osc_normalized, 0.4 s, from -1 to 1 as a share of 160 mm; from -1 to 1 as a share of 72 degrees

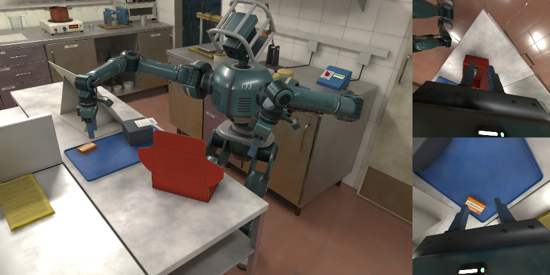R 517 -437 110, 1 0 -100, 80 60 1, 58. L 469 234 216, 5 -26 -97, 99 15 1, 28. Base. Camera 1304 500 751, -77 -40 -50, -48 88 3

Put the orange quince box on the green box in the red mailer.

[0.022, -0.285, -0.004, 0.004, -0.001, -0.420, -0.06, 0.000, 0.000, 0.000, 0.000, 0.000, 0.000, 0.49, 0.000, 0.000, 0.000]
